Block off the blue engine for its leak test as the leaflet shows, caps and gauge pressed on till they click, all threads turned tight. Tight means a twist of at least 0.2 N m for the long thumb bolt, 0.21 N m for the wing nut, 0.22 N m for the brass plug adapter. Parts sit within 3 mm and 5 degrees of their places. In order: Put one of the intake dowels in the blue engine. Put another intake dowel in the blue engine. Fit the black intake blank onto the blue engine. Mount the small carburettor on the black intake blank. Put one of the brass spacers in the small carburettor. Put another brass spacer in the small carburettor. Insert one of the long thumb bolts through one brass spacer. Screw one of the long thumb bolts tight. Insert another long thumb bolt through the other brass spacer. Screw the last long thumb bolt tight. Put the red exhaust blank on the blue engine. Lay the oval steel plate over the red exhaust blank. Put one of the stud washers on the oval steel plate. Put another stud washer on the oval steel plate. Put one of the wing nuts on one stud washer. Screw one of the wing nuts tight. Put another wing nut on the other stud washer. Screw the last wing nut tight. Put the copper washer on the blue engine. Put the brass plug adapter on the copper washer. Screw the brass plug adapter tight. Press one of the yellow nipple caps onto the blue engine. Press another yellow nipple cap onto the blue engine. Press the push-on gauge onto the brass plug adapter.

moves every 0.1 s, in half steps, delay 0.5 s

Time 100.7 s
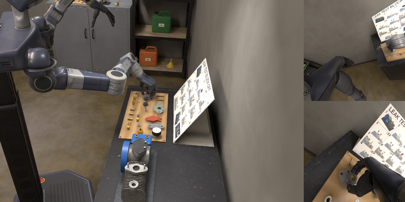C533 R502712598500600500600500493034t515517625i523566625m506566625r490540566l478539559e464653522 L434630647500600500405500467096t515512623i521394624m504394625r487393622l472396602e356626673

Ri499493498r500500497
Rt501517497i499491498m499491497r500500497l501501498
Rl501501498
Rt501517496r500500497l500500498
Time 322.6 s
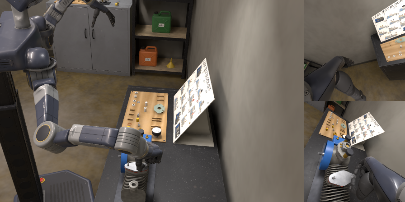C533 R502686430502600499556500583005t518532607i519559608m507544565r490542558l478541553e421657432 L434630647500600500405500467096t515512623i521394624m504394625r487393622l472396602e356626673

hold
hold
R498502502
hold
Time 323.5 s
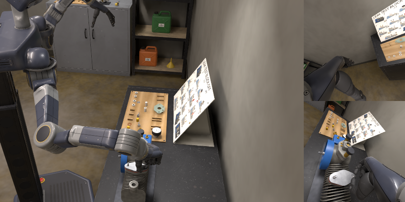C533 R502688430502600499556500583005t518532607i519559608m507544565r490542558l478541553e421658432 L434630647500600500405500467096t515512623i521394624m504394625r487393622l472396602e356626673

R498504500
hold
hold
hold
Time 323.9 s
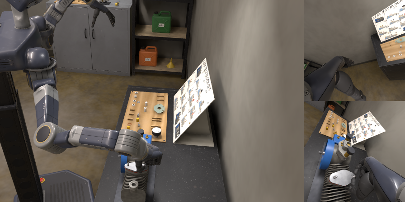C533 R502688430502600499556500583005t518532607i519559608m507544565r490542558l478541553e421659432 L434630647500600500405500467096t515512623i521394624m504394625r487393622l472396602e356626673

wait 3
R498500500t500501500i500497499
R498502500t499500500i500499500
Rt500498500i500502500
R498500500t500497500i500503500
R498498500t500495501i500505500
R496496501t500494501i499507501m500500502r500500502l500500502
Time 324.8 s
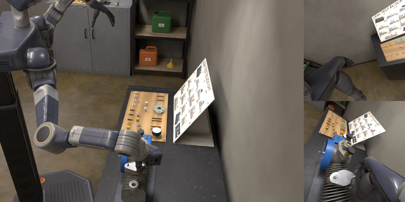C533 R502688430502600499556499583005t518532607i519559608m507544565r490542558l478541553e421659433 L434630647500600500405500467096t515512623i521394624m504394625r487393622l472396602e356626673

R496494499t500495500i499506500m500499505r500500503
R496492499i499503500m500500506r500500504l501498503
Rt500501499m500500506r500500503l501498503
Ri500499500m500500504l500500503
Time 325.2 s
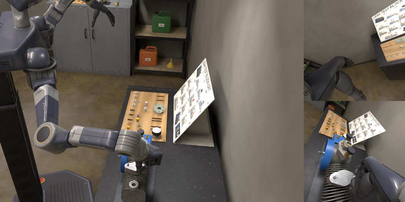C533 R502688430502600499556500583008t518530606i519561607m507544565r490542558l478541553e421659433 L434630647500600500405500467096t515512623i521394624m504394625r487393622l472396602e356626673

Rm500500503r500500502l500500503
hold
R498496500t499499500i499501500r500500502
R498488500r500499501l501500501
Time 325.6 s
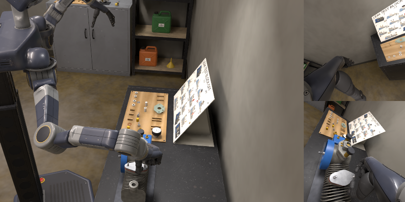C533 R502687430502600499556500583016t518525607i518567608m507544570r490542561l478540555e421658432 L434630647500600500405500467096t515512623i521394624m504394625r487393622l472396602e356626673

R497474505r500499501
R496444519498496500500i500501500
R494420540498492500500r500499501
R492428569500490500500e505478497
R490450594502490502500r500499501
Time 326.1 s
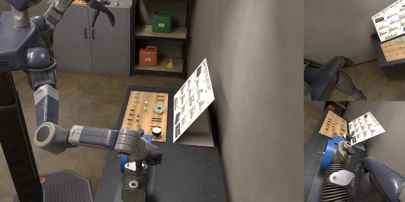C533 R502687430502600499556500583014t518526606i517567608m507544574r490542564l478539559e421658432 L434630647500600500405500467096t515512623i521394624m504394625r487393622l472396602e356626673

R488474607502490502500
R489490609500490500500
R491500608500490500500e511522512
R489508609502490502500e513522514
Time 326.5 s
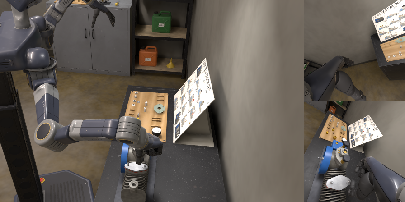C533 R501676434502600498553501585016t517525606i517568608m507544574r490541565l479539559e423654432 L434629647500600500405500467096t515512623i521394624m504394625r487393622l472396602e356625673

R489514611502490502500e518522517
R489518609502490500500e520522518
R489520609502490500500e525520521
R488524607500490500500
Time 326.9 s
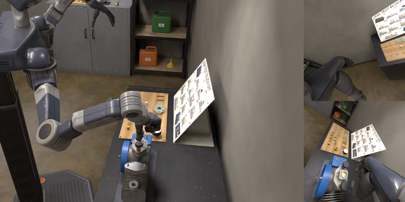C533 R500670456502600498547501588016t517525606i517568608m507544574r490540566l479539559e424656433 L434630647500600500405500467096t515512623i521394624m504394625r487393622l472396602e356626673

R490524604500492500500
R490528604502492500500
R488530607502490500500e533514532
R488532605502490500500e536510533
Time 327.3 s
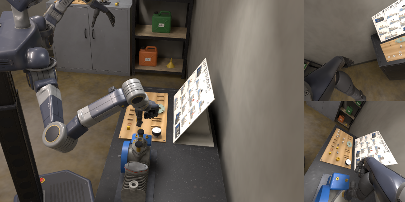C533 R498672480501600499540500592016t517525606i517568608m507544574r490540566l479539559e428661436 L434630647500600500405500467096t515512623i521394624m504394625r487393622l472396602e356625673

R489532603500490500500e539512539
R489534603500490500500e540514545
R489536603502490500500e539512549
R489538603502490500500e538512551
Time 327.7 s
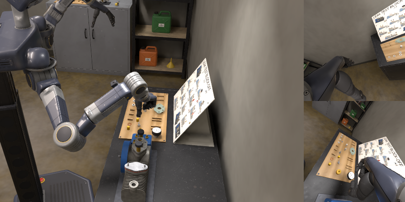C533 R496678504501600499534501594016t517525606i517568608m507544574r490540566l479539559e434665442 L434630647500600500405500467096t515512623i521394624m504394625r487393622l472396602e356626673

R489540603502490500500e537512556
R489540601502490500500e535510560
R490542598500490500500
R490544598500490500500
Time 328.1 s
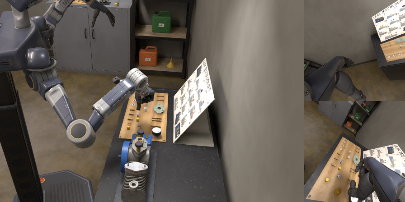C533 R494686527500600499526501596016t517525606i517568608m507544574r490540566l479539559e443667451 L434630647500600500405500467096t515512623i521394624m504394625r487393622l472396602e356626673

R490546598502492500500
R490548596502492498500e523508569
R491552592502490498500e520506571
R492554586502490500500e513508571
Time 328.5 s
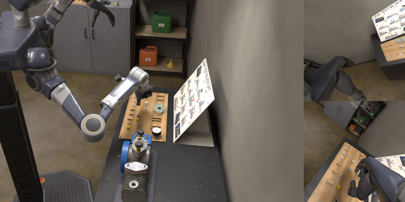C533 R492695549500600500519500598016t517525606i517568608m507544574r490540566l479539559e451670462 L434630647500600500405500467096t515512623i521394624m504394625r487393622l472396602e356625673

R493546561
R497532531
R500516508
hold
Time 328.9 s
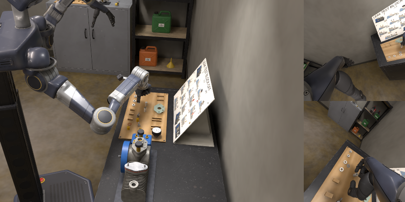C533 R491705571500600499512501599016t517525606i517568608m507544574r490540566l479539559e457672478 L434630647500600500405500467096t515512623i521394624m504394625r487393622l472396602e356625673

hold
hold
hold
hold
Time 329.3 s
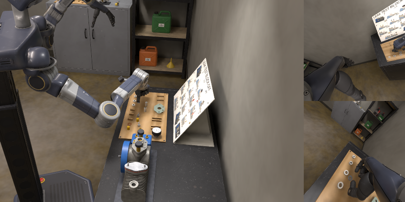C533 R490715585500600500507500600016t517525606i517568608m507544574r490540566l479539559e459673489 L434630648500600500405500467096t515512623i521394624m504394625r487393622l472396602e356625673

R499498496
hold
hold
hold
R499512496
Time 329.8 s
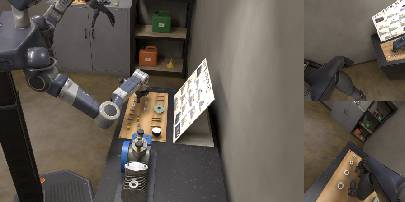C533 R490716585500600500507500600016t517525606i517568608m507544574r490540566l479539559e459674489 L434630647500600500405500467096t515512623i521394624m504394625r487393622l472396602e356625673

R499524496
R498522498
R498512498
R498506498
hold
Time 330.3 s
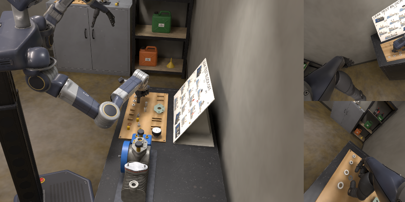C533 R490716585500600500507500600016t517525606i517568608m507544574r490540566l479539559e458674489 L434630647500600500405500467096t515512623i521394624m504394625r487393622l472396602e356625673

hold
hold
hold
R499500496
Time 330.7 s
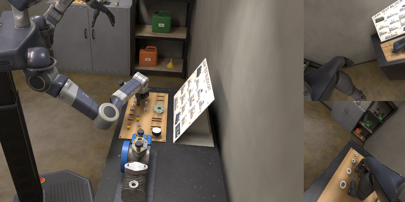C533 R490720585500600500507500600016t517525606i517568608m507544574r490540566l479539559e457676489 L434630647500600500405500467096t515512623i521394624m504394625r487393622l472396602e356625673

R499502496
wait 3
Rt501505500i501495500
hold
Ri500495500
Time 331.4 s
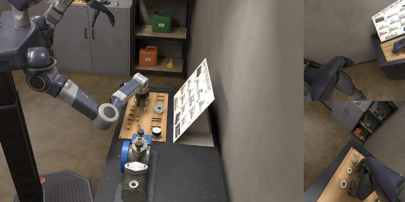C533 R490720585500600500507500600016t517525606i517568608m507544574r490540566l479539559e457676489 L434630647500600500405500467096t515512623i521394624m504394625r487393622l472396602e356625673

Ri500496500
R498500498t500501500i500496500
Rt500502500i501496500
R498502498t500503500i501496501
Rt500504500i501496501
Rt500501499i500499499
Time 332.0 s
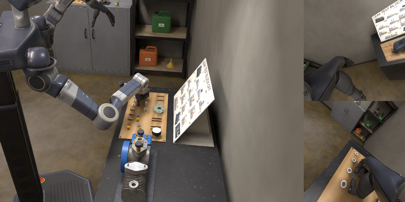C533 R490721585500600500507500600009t518530606i518563607m507544574r490540566l479539559e457676489 L434630647500600500405500467096t515512623i521394624m504394625r487393622l472396602e356625673

Rt500503498i500497498m500500497r500500497l500500497
hold
R500502498t500504498i500496498m500500497r500500497
Rm500500497r500500497l500500498
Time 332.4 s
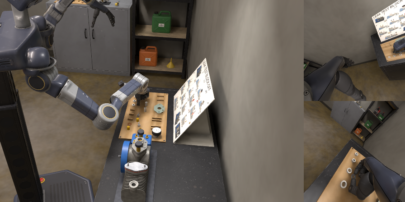C533 R490721585500600500507500600006t518531607i519560608m507544574r490540566l479539559e457676489 L434630647500600500405500467096t515512623i521394624m504394625r487393622l472396602e356625673

hold
Rm500500497r500500497l500501498
R500494498
R500486498m500500497r500501498l500501498
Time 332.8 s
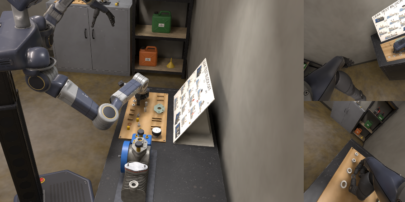C533 R490721585500600500507500600005t518532607i518560608m507544572r490540564l479540557e457676489 L434630647500600500405500467096t515512623i521394624m504394625r487393622l472396602e356625673

R498476490500502498500i501496499m500500497l500501498
R497466476500506500500t500502499m500500499r499502499l500500499
R498458451500508500500m500500501r499501500l500500501
R498450423500508500500m500500502r500500501
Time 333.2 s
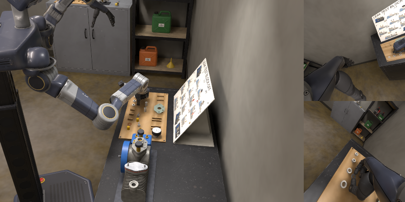C533 R490720585500600500507500600005t518532607i518560608m507544568r490540560l479540555e457676489 L434630647500600500405500467096t515512623i521394624m504394625r487393622l472396602e356625673

R498450406500510500500e482492426
R497452400500510500500
R497456398500508502500
R497458400500508502500i500496498
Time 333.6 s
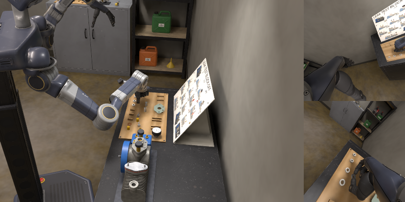C533 R490715582500600500510500599005t518532607i518560608m507544565r490541558l478541553e457675487 L434630647500600500405500467096t515512623i521394624m504394625r487393622l472396602e356625673

R497458400498508500500t500503498i500495497r500501499e466492436
R497460398498508500500i501495497m500500499l501500499e464488438
R496462396498510502500m500500498r500501498e459490441
R498464396500510502500l500500498e456492448
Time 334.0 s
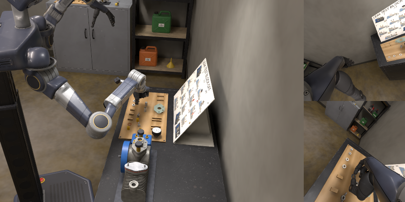C533 R489704562501600500517499598005t518532607i518560608m507544567r490541560l478541554e453674472 L434630647500600500405500467096t515512623i521394624m504394625r487393622l472396602e356625673

R498464396500508500500e455492452
R498464396500508500500e456490456
R496466396498508500500e459488460
R496466396498508502500e459488464
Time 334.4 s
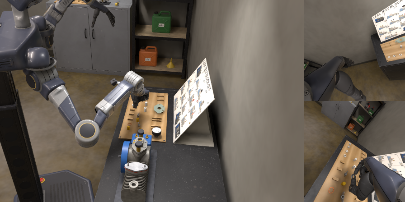C533 R489696540501600500524500597005t518532607i518560608m507544567r490542559l479541554e445674458 L434630647500600500405500467096t515512623i521394624m504394625r487393622l472396602e356626673

R496468396500510502500e460486466
R498470396500510500500e461484470
R498472396498508500500e464484473
R496472396498508500500t501503498e468482476
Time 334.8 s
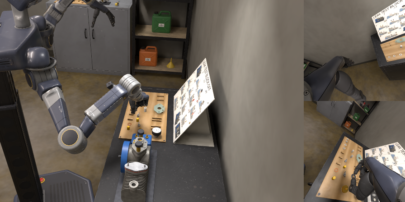C533 R488688518501600501531499595005t518532607i518560608m507544565r490542558l478541552e434672447 L434630647500600500405500467096t515512623i521394624m504394625r487393622l472396602e356625673

R496474396500510500500l501500501e468480476
R498474394500510500500t500502499i500497498m500500501r500500501
R498476394500510500500m500500502r500499502l501500502
R496480395500508502500
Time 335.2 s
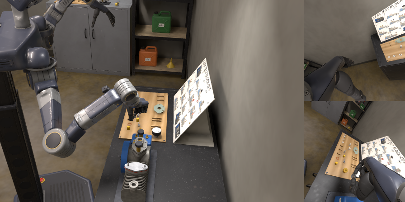C533 R488681495501600501537499593005t518532607i518560608m507544565r490542558l478541552e424670439 L434629647500600500405500467096t515512623i521394624m504394625r487393622l472396602e356625673

R496482395498508500500e482472483
R496486395498510500500e484468483
R496494395498510500500e487474486
R496504395500508500500e492476490
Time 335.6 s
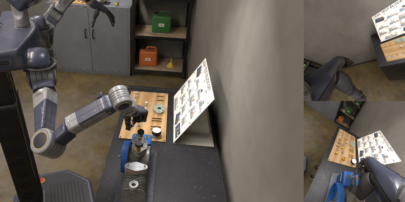C533 R488676472501600501544499590005t518532607i518560608m507544566r490542558l479541553e417666434 L434630647500600500405500467096t515512623i521394624m504394625r487393622l472396602e356625673

R497516411500508500500
R497528437498510500500
R497536466498508500500
R497536488
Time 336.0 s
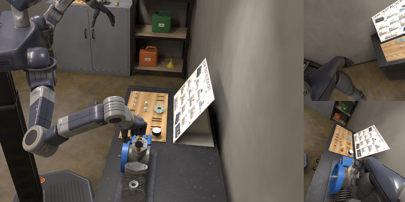C533 R487673449500600501550499587005t518532607i518560608m507544567r490541560l479541554e412661430 L434630647500600500405500467096t515512623i521394624m504394625r487393622l472396602e356625673

R498526498
R498512502
hold
hold
